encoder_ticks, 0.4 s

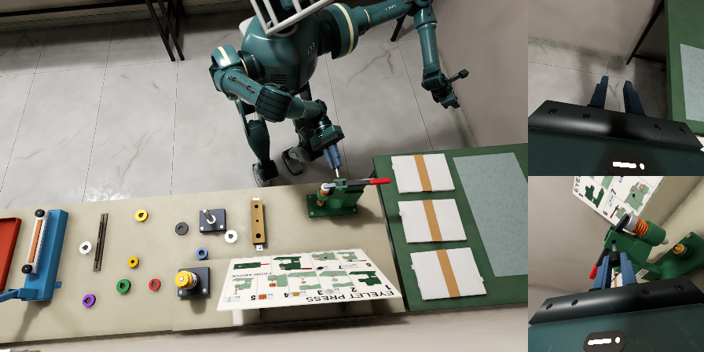R joints 119 -8 -129 120 -139 102 16, 468 -13 217, 97 -16 -17, -23 -60 -76, 17. L joints -1 95 -25 106 -144 68 -75, 392 624 84, 28 67 -68, 92 -39 0, 28. Torso joints 366. Base. Camera 786 -382 1159, -38 13 -92, 42 91 -5
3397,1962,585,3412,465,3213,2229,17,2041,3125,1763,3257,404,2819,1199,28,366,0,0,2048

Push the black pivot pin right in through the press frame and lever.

3397,1965,584,3408,462,3207,2225,0,2041,3125,1763,3257,404,2819,1199,28,366,0,0,2048
